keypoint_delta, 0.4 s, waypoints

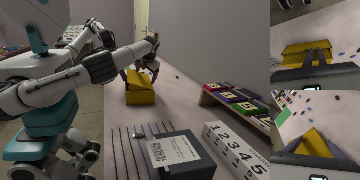R 58 308 786, -3 80 59, 72 43 -55, 112. L -66 315 773, 35 93 2, -5 0 100, 20. Camera 405, -1 46 89, 100 1 0

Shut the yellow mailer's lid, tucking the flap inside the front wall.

R498503502499507496503501497 L499504500498501500498501500
